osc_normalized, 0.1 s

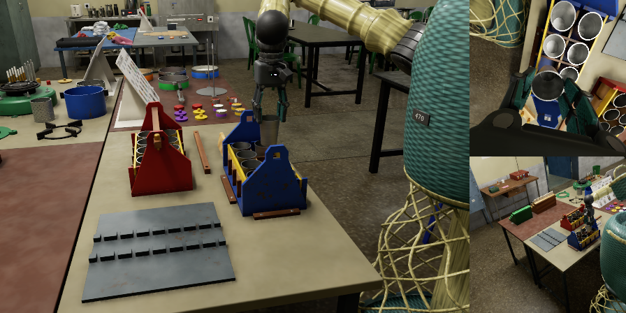R 516 -208 1004, 0 -1 -100, 100 0 0, 54. Base. Camera 808 785 1337, -17 -90 -41, -98 20 -1

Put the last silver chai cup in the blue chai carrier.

[-0.004, 0.002, -0.118, 0.000, 0.000, 0.000, 0.13, 0.000, 0.000, 0.000]
